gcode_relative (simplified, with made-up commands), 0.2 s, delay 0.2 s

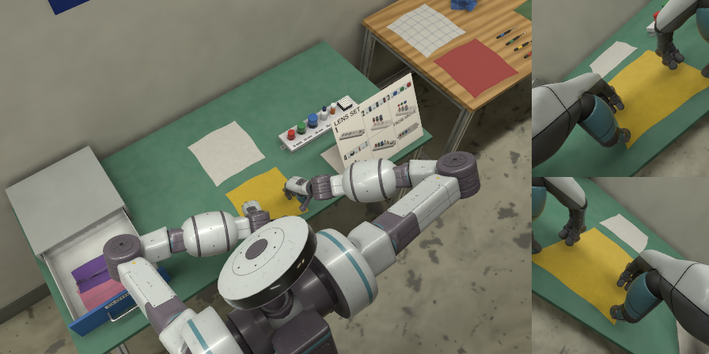R 496 -383 49, -1 0 -100, 100 9 -1, 46, tips 22 25 154, 30 91 154, 5 92 154. L 510 -195 49, 1 1 -100, -98 21 -1, 46, tips 21 -25 153, 30 -91 155, 6 -92 155. Base. Camera -260 201 1742, 46 -27 -85, -57 -82 -5

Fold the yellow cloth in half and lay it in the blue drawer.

T1 G91 G1 X0.3 Y0.0 Z-5.1 A0.0 B0.0 C0.0 S45.7
T2 G91 G1 X0.5 Y0.3 Z-5.2 A0.0 B0.0 C0.0 S46.0
